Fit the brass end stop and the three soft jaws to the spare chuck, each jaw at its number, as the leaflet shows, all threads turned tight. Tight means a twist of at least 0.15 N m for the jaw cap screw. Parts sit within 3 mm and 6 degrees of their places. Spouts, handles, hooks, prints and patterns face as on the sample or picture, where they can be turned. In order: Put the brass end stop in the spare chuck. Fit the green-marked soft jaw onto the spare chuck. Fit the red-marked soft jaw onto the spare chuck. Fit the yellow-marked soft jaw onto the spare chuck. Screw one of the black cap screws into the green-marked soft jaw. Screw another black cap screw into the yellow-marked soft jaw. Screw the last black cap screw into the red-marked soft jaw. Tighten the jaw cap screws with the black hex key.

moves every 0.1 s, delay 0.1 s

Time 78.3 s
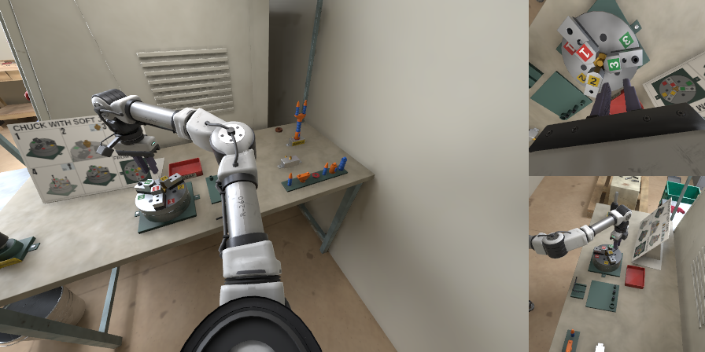C542 R404603368500600500400500496024e484554332

R547501527501454500500
R547504527501454500500
R546508527500454499500
R545513527500454499500
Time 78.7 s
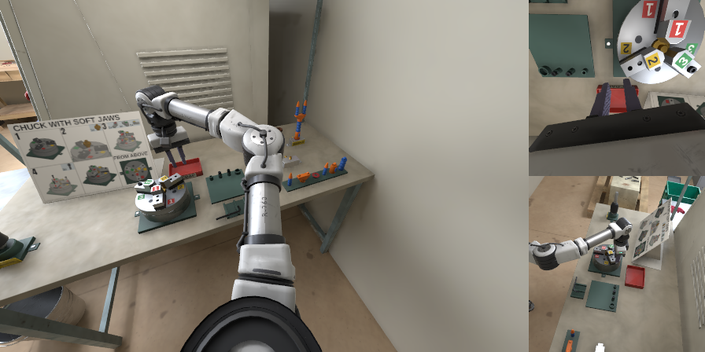C542 R424604380500600500425500434024e500557334

R544517526500454500500
R544520526500455500500
R540523524500458499500
R531525518501467499500
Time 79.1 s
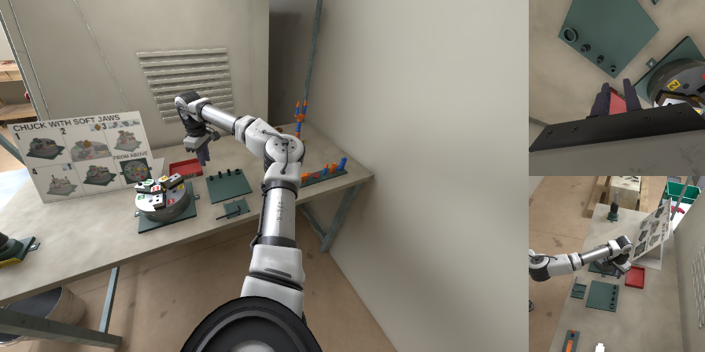C542 R443612391500600500483500401024e511563334

R521525512501477500500
R511523506500488500500
R503518502500496500500
R500510500
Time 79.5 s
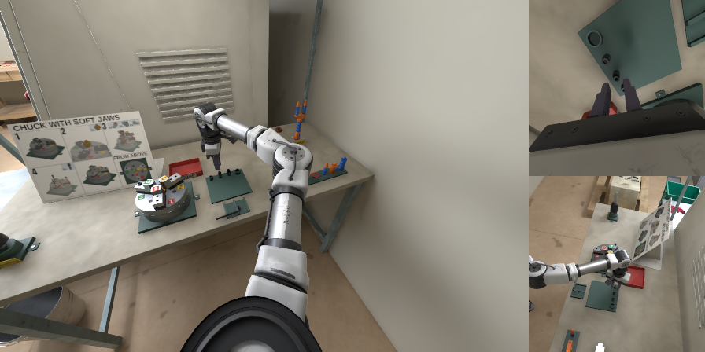C542 R451622396500600500512500401024e517569334

hold
hold
hold
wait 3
R499505501
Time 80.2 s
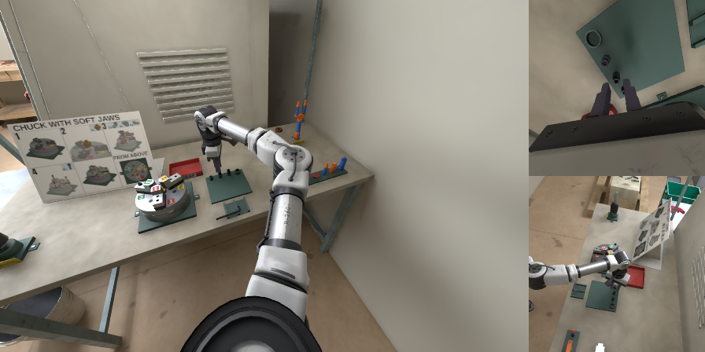C542 R451624396500600500512500401024e517570334

R499511502
R499514501
R500513500500500499476
R500508500
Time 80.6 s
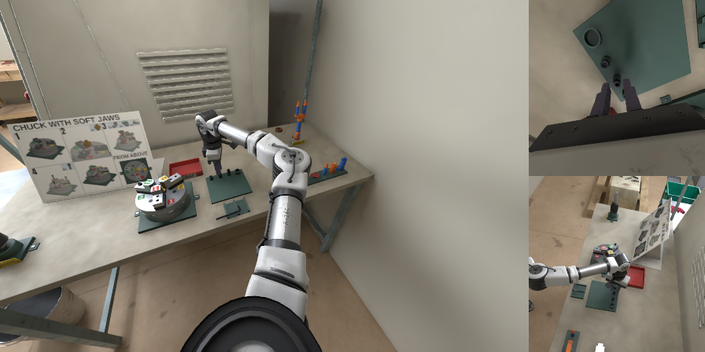C542 R451629396500600500512500401024e517572335

R500503500
hold
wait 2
R500499500
R500491500
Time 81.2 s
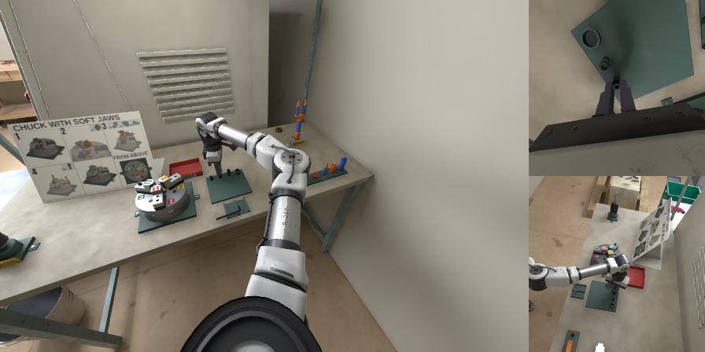C542 R451629396500600500512500401012e517573335

R500481500500499500500
R499472499500497500500
R496469497500492500500
R489471492500478500500
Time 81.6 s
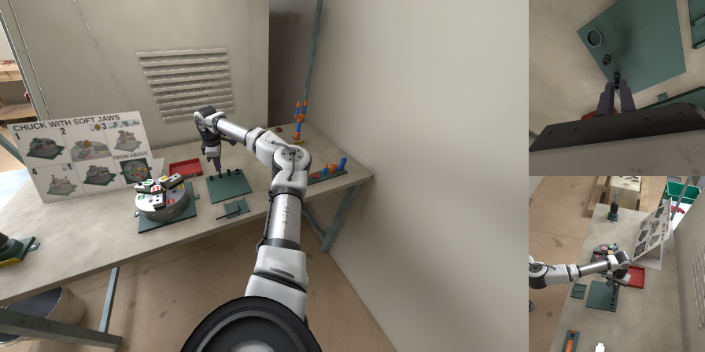C542 R450620396500600500515500401012e516567334

R482476487500463500500
R477478483499454500500
R476478482499451499500
R476478482500450499500
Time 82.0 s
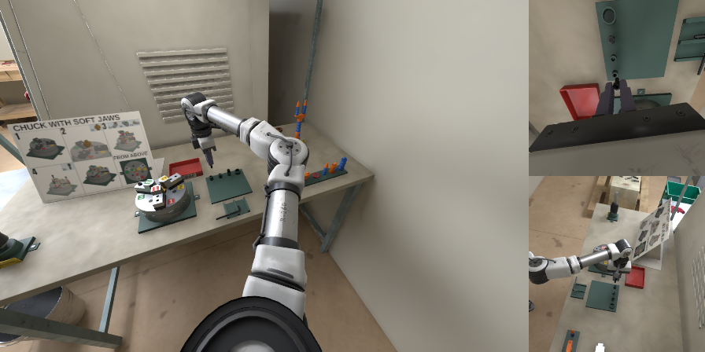C542 R444611391500600500559500419012e513564334

R476478482500450500500
R475480481500450500500
R475482481500450500500
R473487480500450500500
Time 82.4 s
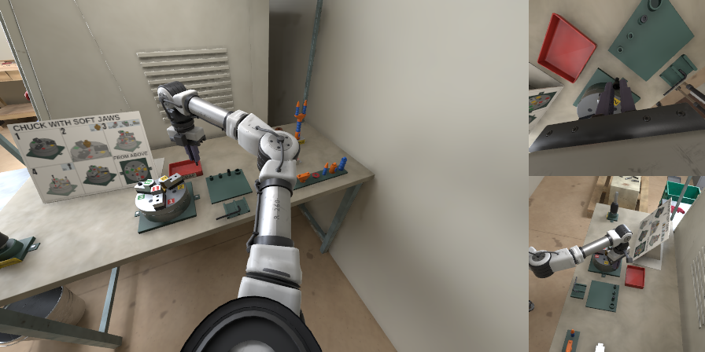C542 R433601383500600500598500481012e507560334

R473492480500450500500
R475500481500455500500
R478505484500463500500
R486512490500477500500
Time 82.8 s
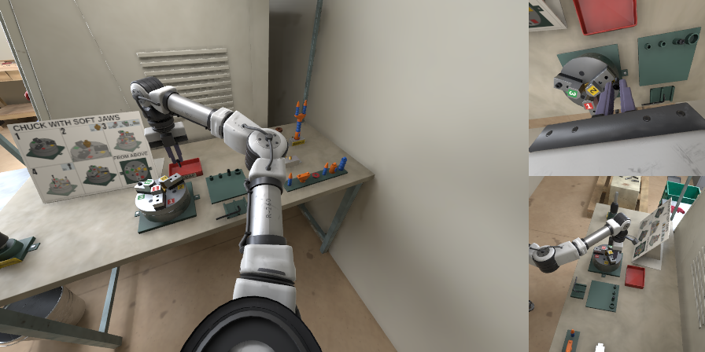C542 R422598374500600500586500551012e500560335

R493516495500489500500
R498512499
R500504500500499500500
hold
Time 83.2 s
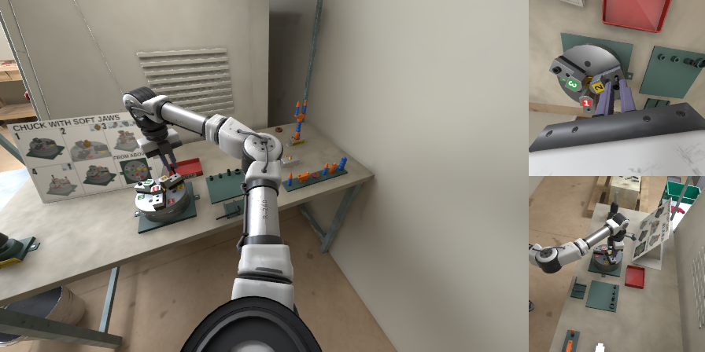C542 R418603371500600500572500569012e499563335

hold
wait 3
R500501500
R500502499
R500503499
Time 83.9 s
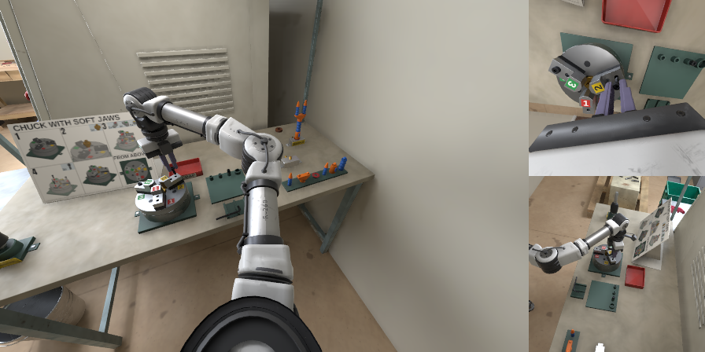C542 R418603372500600500572500570012e499563335

R500504500
R500505500
R500506500
R500506500
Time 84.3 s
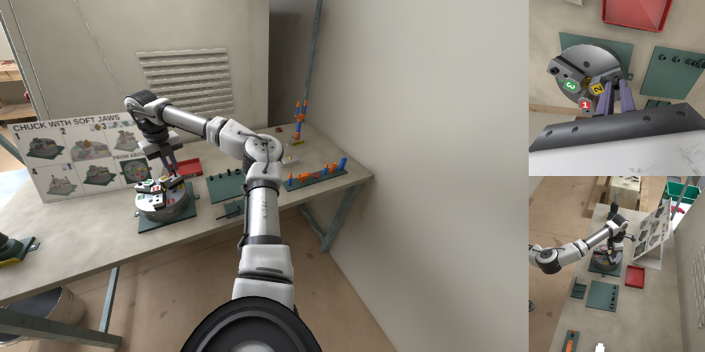C542 R418605371500600500572500570012e499564335

R500506500
R500505500
R500505500
R500506500
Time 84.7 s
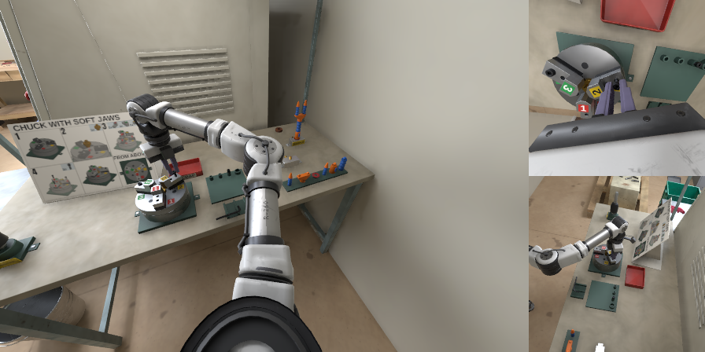C542 R418608371500600500572500570012e500565336

R500506500
R500506500e500506501
R500505500e500506501
hold
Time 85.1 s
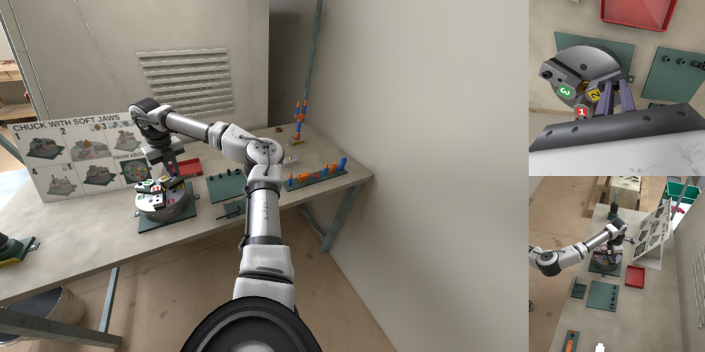C542 R418610371500600500572500570012e500567336

hold
R500502500500502499500
R500501500500512500500
R500501500500525500500
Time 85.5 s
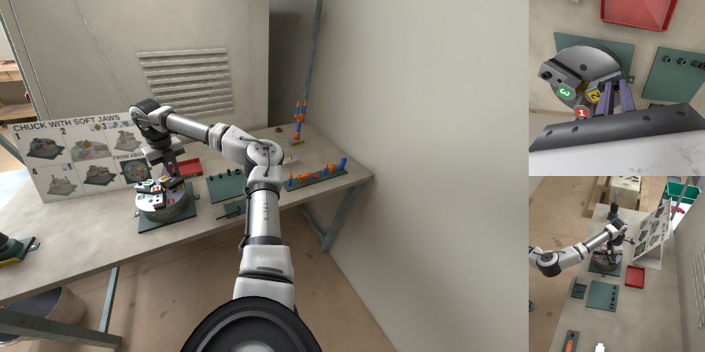C542 R418610371500600500573500569012e499567336

R500501500500541500500
R500501500500553500500
R501501500500558500500
R501501500500559501500
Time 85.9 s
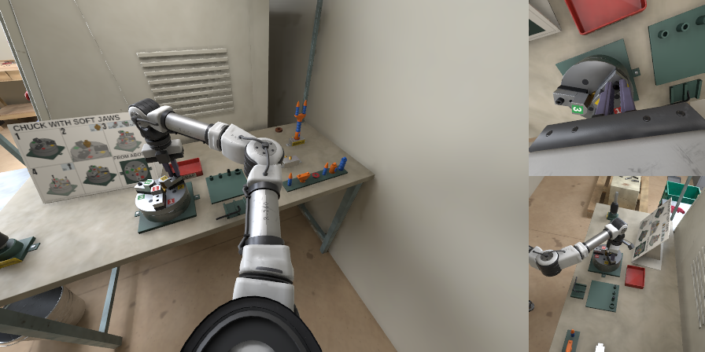C542 R418610371500600500600500508012e500565336

R501501500500560501500
R501501500499559500500
R501501500499559500500
R501501500500559500500
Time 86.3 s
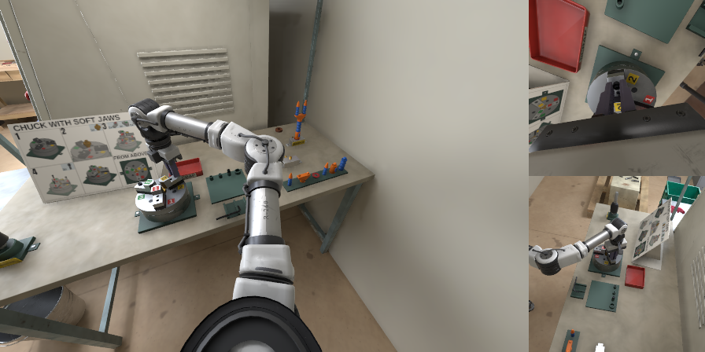C542 R418610371500600500569500428012e500563335

R501501500500559500500
R501500500500559500500
R501500500500559500500
R501500500500559501500
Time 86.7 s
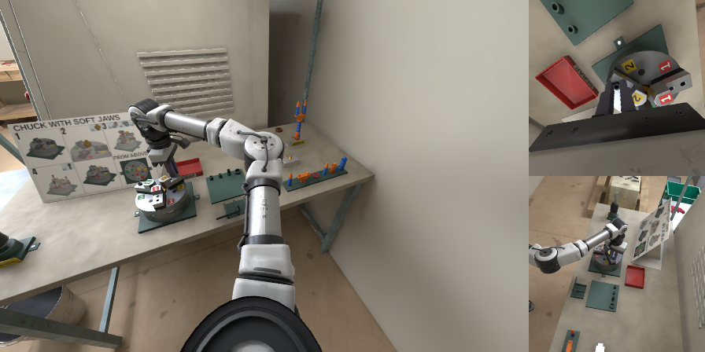C542 R418610371500600500499500400012e500561335

R501500499500559501500
R501500499499559500500e500497499
R501500499499559500500
R501500499499559500500
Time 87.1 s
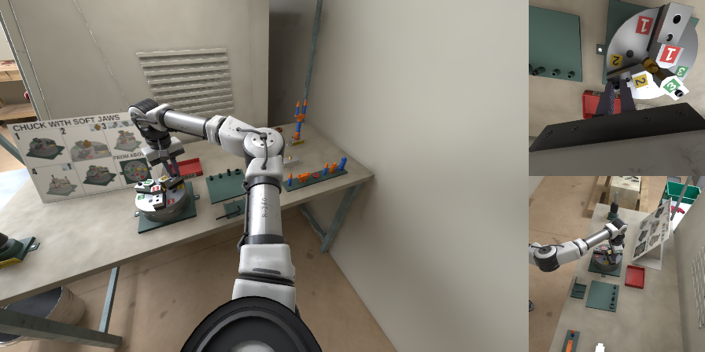C542 R418610372500600500416500446012e500558334

R501500499499559500500
R501500499500559500500
R501500499500559500500
R500500499500559501500
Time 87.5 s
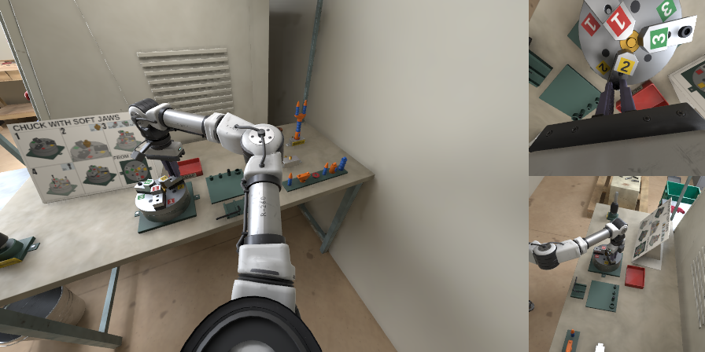C542 R418610372500600501405500532012e500555333

R500500499500559501500
R500500499499557501510
R500500499499547501508
R500500499500532500500
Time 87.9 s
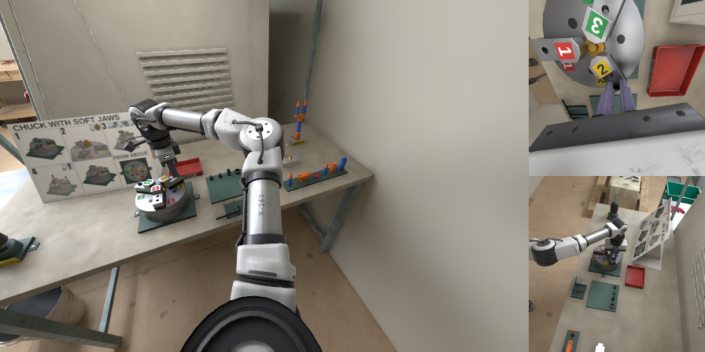C542 R418610372500600500454500589012e500552332

R500500499500506500500
R500500500500481500500
R500500501500460499500
R500500501500447499500
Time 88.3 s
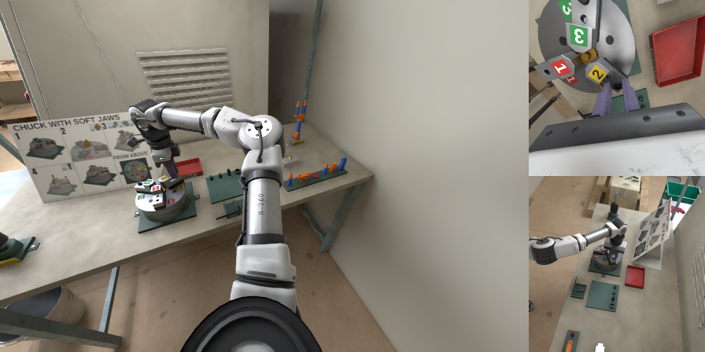C542 R418610371500600500466500594020e500551332

R500500500500441500500
R500500500500441500500
R500500500500441499500
R500500500501441499500
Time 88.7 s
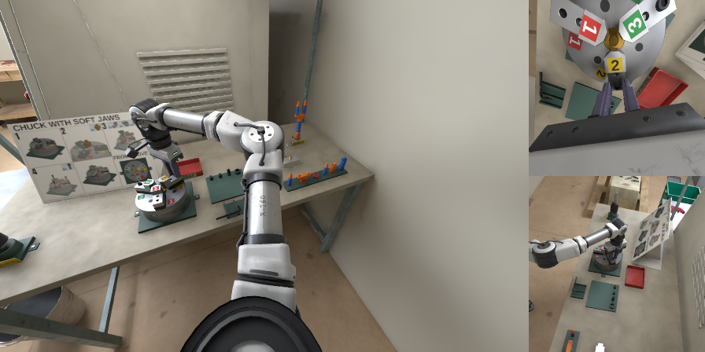C542 R418610371500600500404500527020e500556334

R500501500500440500500
R500500500500440500500
R500500500500441500500
R500500500500441499500
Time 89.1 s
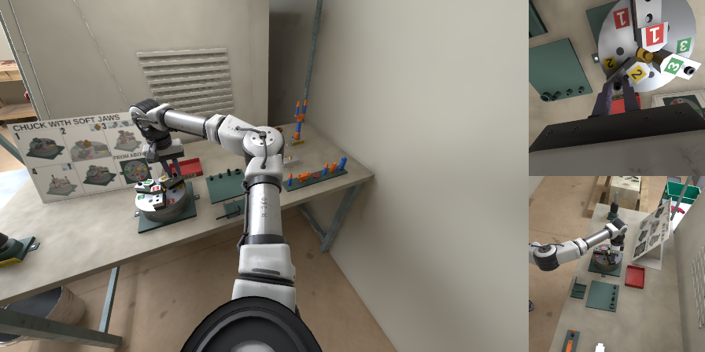C542 R418610371500600500413500451020e500558334

R500500500501441499500
R500500500500441500500
R500500500500441500500
R500500500500441500500
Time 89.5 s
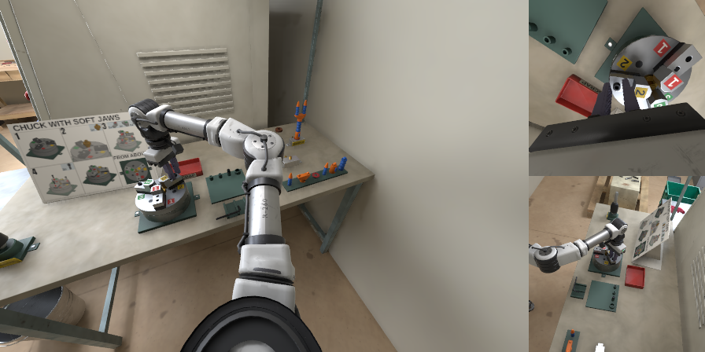C542 R418610372500600500493500400020e500562335

R500500500500440499500
R500500500500440499500
R499500500500441500500
R500500500500441500500
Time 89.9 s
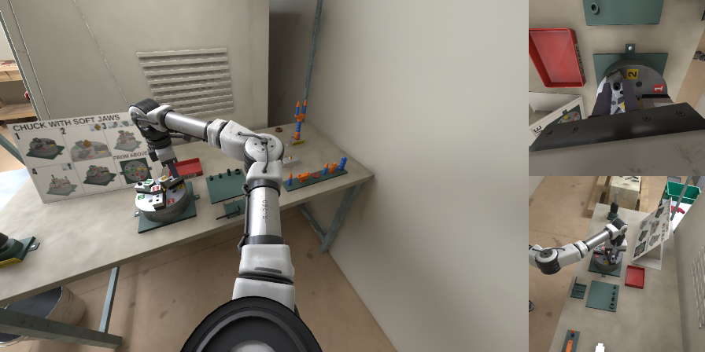C542 R418610371500600500574500432020e500564336

R501500500500441500500
R500500500501441500500
R500500500501441499500
R500500500500443499480
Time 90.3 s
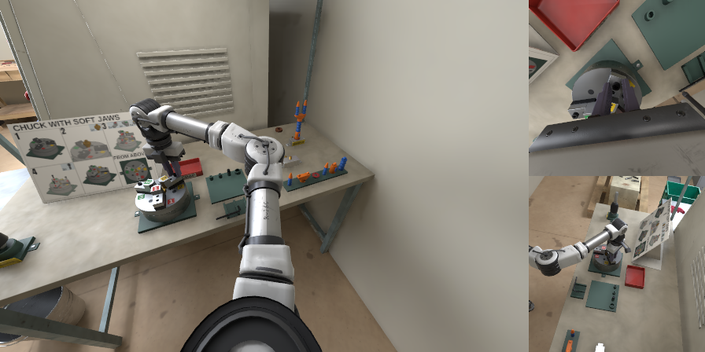C542 R418610371500600500599500514020e500565336

R499501500500453499500
R500501500500468500500
R500500500500494500500e499505501
R500499500500519500500
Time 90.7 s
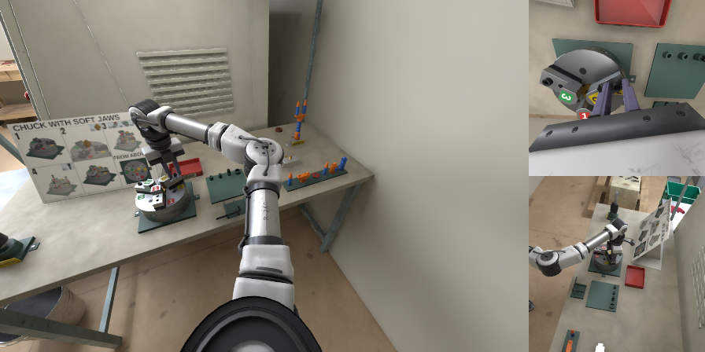C542 R418611371500600500575500566019e500566336

R500500500500540500500
R500500500500553501500
R500500500500558501500
R500500500500559500500
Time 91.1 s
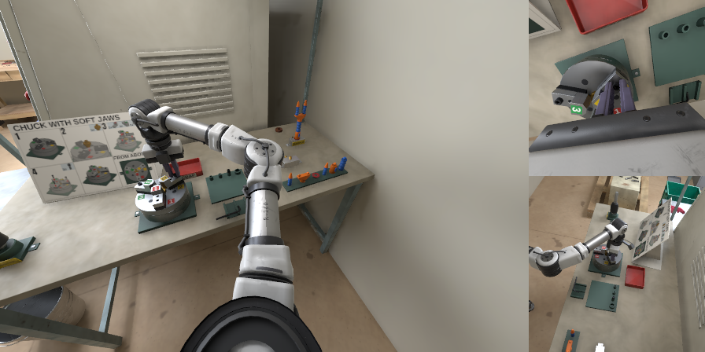C542 R418611371500600500599500510012e500566336

R500500500500560500500
R501500500500560501500
R501500500500559501500
R501500500500559501500
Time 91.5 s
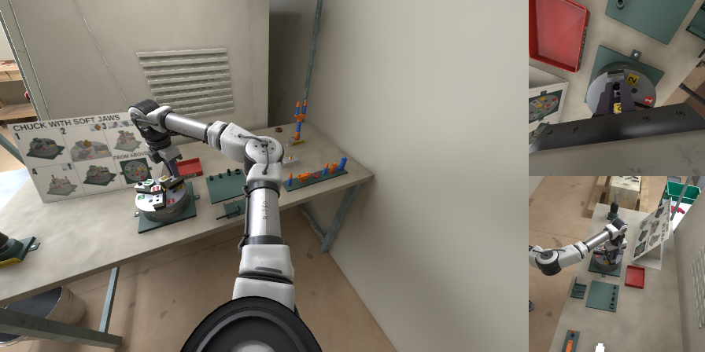C542 R418611371500600500578500437012e500565336

R501500500500559500500
R501500500499559500500
R501500500499560500500
R501500500500560500500
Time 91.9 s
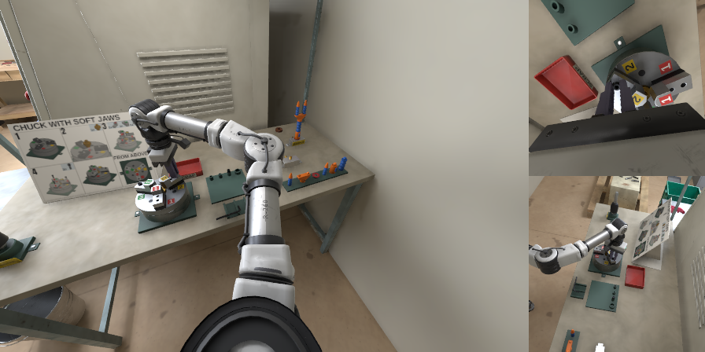C542 R418611371500600500500500400012e500562335

R501500500500559500500
R501500500500559500500
R501500500500559500500
R501500499500559500500
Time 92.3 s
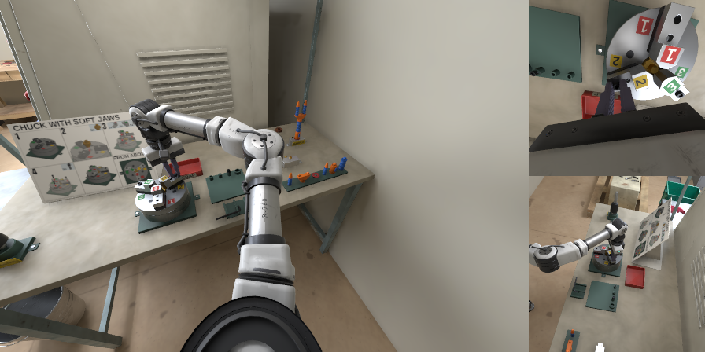C542 R418611372500600500416500446012e500559334

R501500499500559500500
R501500499500559501500
R500500499499560501500
R500500499499560500500
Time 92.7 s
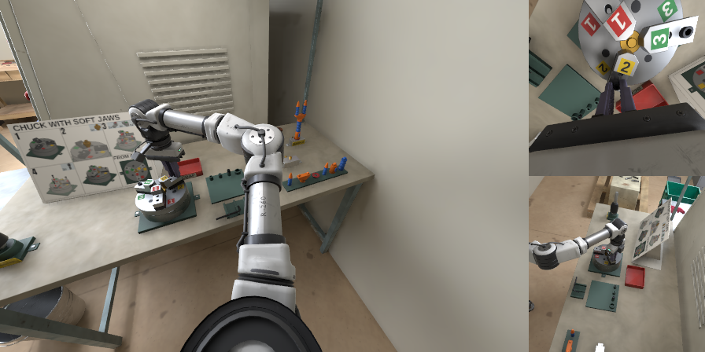C542 R418611371500600501402500521012e500556334

R500499500499559500500
R500499500500557500510
R500499500500547500508
R500499500500534500500
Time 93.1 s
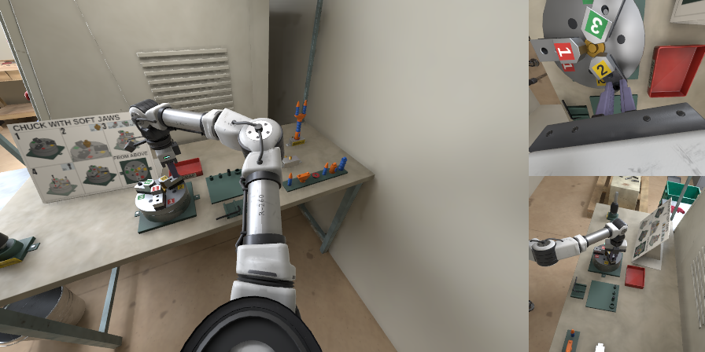C542 R418611371500600500454500589012e499552332

R500500500500518500500
hold
hold
hold
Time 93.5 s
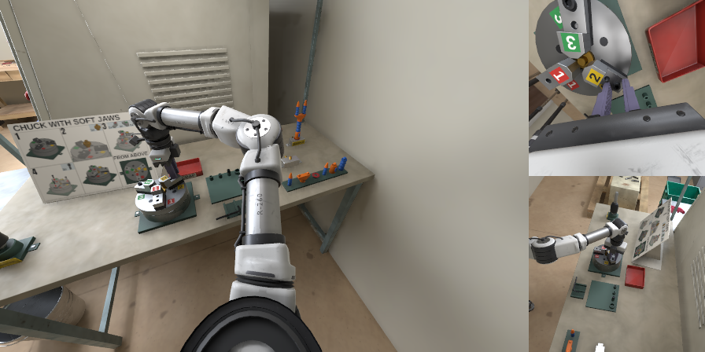C542 R418611371501600500484500599020e499550332

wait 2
R500500500500488500500
R500500500500474500500e502508503
R500500500500459500500
R500500500500447500500
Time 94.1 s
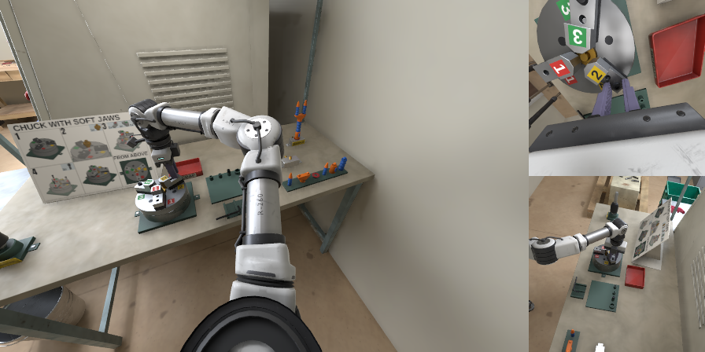C542 R418611372500600500466500594020e499552332

R500500500500442500500
R500500499500441499500
R500500500501440499500
R500500500500440500500
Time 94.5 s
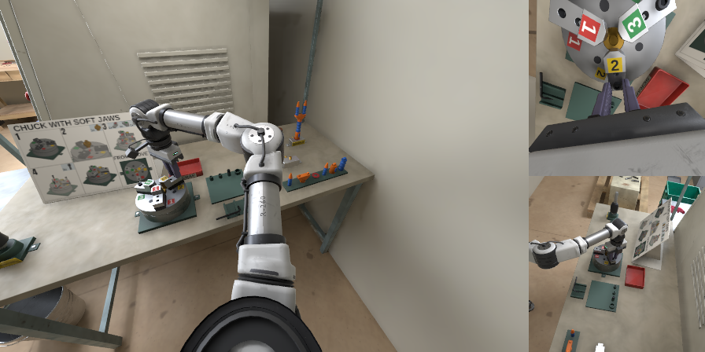C542 R418611371500600500404500527020e500557334

R501500500500441500500
R500500500500441500500
R500501500501441499500
R500500500501441499500
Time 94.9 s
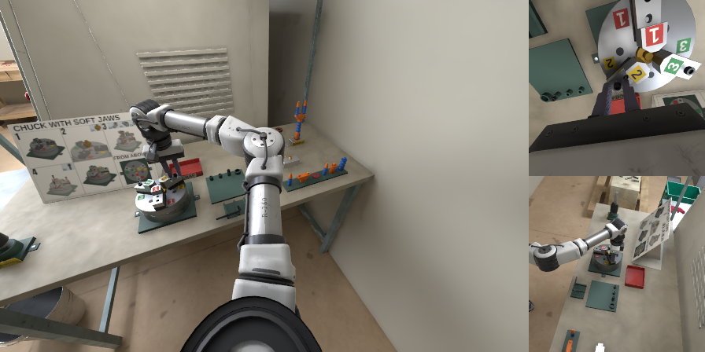C542 R418611371500600500413500452020e500559335

R500500500500441500500
R500500500500441500500
R500500500500440499500
R500500500500440499500
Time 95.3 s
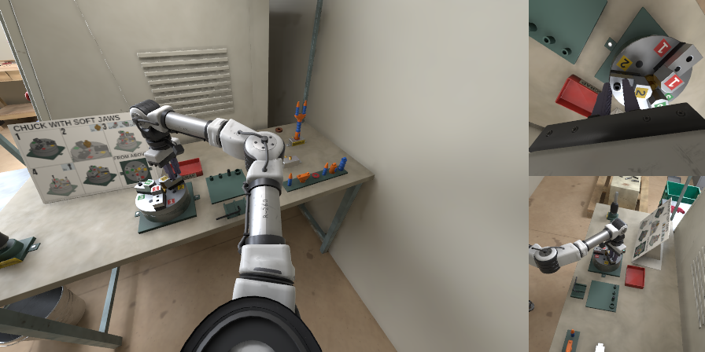C542 R418611371500600500482500402020e500562335

R500500500500441500500
R500500500500441500500
R500500500500441499500
R499500500500441499500
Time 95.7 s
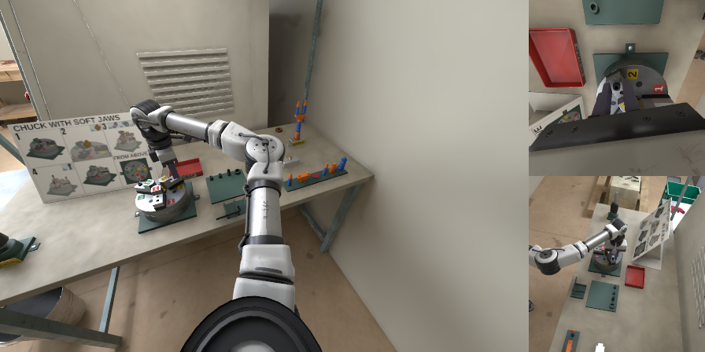C542 R418611371500600500566500425020e500564335

R500500500500441500500
R500500500500441500500
R500500500500440500500e500509501
R500501500500442499480
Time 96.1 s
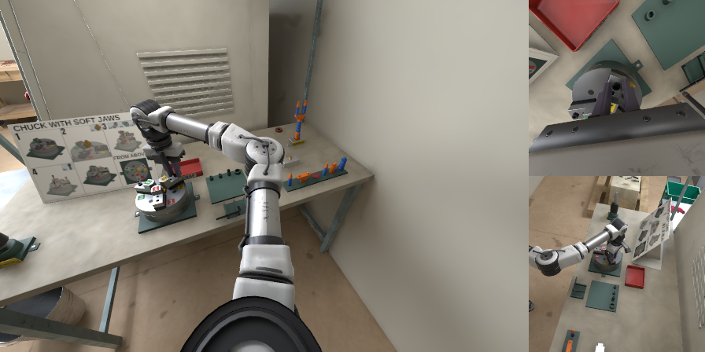C542 R418611371500600500600500503020e500566336

R500501500501453499500
R500499500501469500500
R500500500500494500500
R500500500499519500500
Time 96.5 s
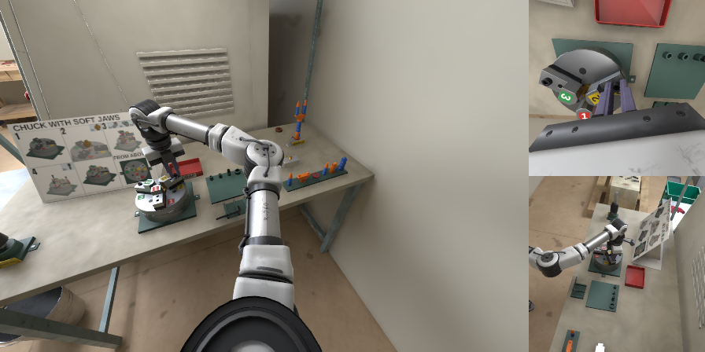C542 R418611371500600500574500567012e500567336

R500500500500540500500
R500500500500554500500
R500500500500559501500
R500500500500559501500
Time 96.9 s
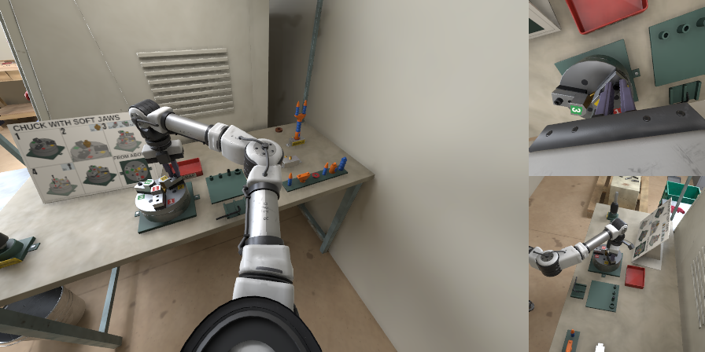C542 R418611371500600500598500520012e499566336

R501500500500559501500
R501500500500559501500
R501500500500559500500
R501500500500559500500
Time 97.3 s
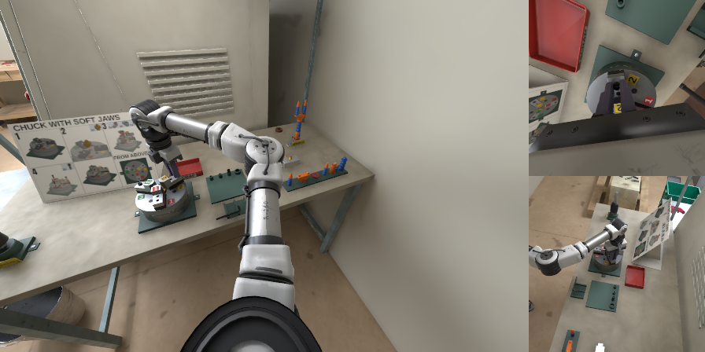C542 R418611371500600500578500437012e500565336

R501500500500559500500
R501500500500560501500
R501500500500560501500
R501500500499559500500
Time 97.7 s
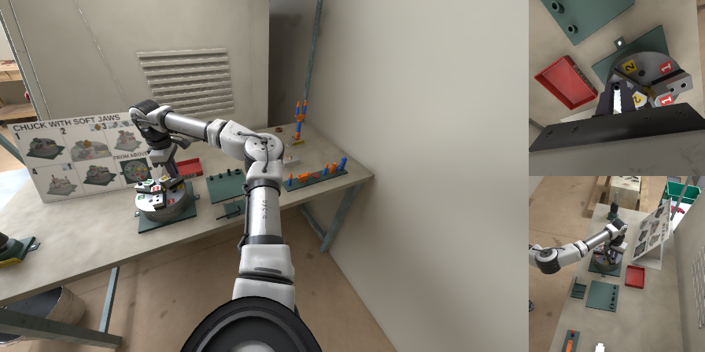C542 R418611371500600500500500400012e500562335

R501500500499559500500
R501500500500559500500
R501500500500559500500
R501500500500560500500
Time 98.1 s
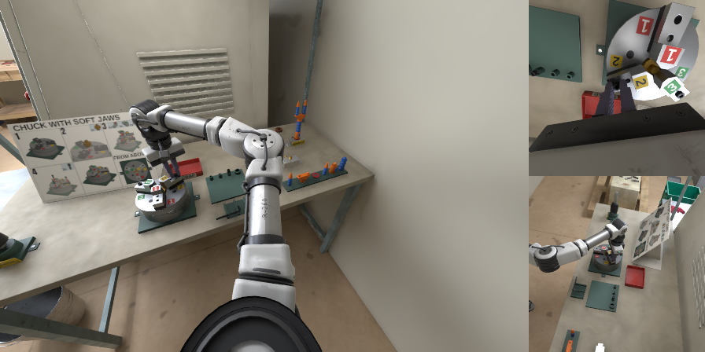C542 R418611372500600500422500437012e500559335

R501500500500560500500e500496499
R500500500500559501500
R500500499500559501500
R500500500500559501500
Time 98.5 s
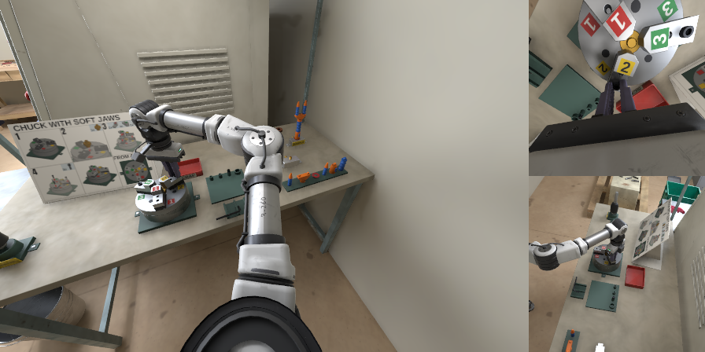C542 R418611372500600500405500532012e500556334

R500500500499559501500
R500500500499557501510
R500500500500547500508
R500500500500532500500
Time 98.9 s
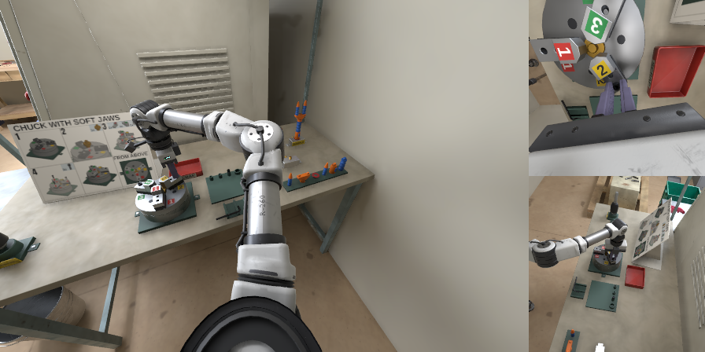C542 R418611371500600500461500592012e499553333

R500500500500506500500
R500499500500481500500
R500499500500460500500
R500500500500447499500
